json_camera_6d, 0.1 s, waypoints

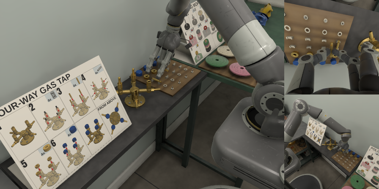R 102 -136 1224, -17 82 55, -54 39 -75, 3, tips 0 -15 174, 30 103 173, 0 11 176, -30 94 176. Base. Camera 727, 0 -79 -61
{"arm": {"position": [0.102, -0.136, 1.224], "rotation": [0.827, 0.424, -0.369, -0.535, 0.395, -0.747], "gripper": 0.003, "thumb": [0.000, -0.015, 0.174], "index": [0.030, 0.103, 0.173], "middle": [0.000, 0.011, 0.176], "ring": [-0.030, 0.094, 0.176]}, "base": [0.000, 0.000, 0.000]}

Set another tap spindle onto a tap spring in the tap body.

{"arm": {"position": [0.099, -0.140, 1.193], "rotation": [0.822, 0.533, -0.201, -0.449, 0.391, -0.803], "gripper": 0.000, "thumb": [0.000, -0.003, 0.169], "index": [0.030, 0.108, 0.170], "middle": [0.000, -0.009, 0.167], "ring": [-0.030, 0.095, 0.176]}, "base": [0.000, 0.000, -0.001]}
